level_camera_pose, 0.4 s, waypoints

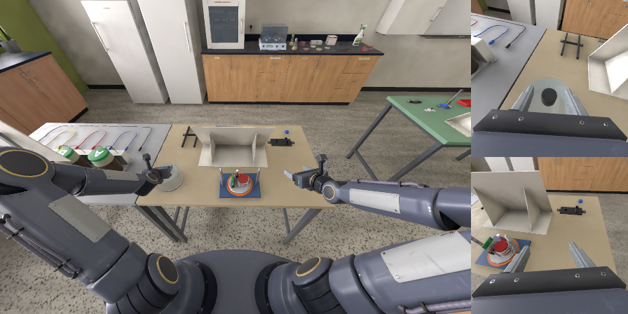R 263 546 410, -20 58 79, 97 0 25, 80. L -363 626 486, -14 60 79, 98 0 18, 62. Base. Head 1 48. Camera 744, 0 74 67, 100 0 0
R566636353480558579597500525080 L409657371486560579598500518062 B500500500 E500500

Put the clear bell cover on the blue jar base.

L409659372485560579598501518062
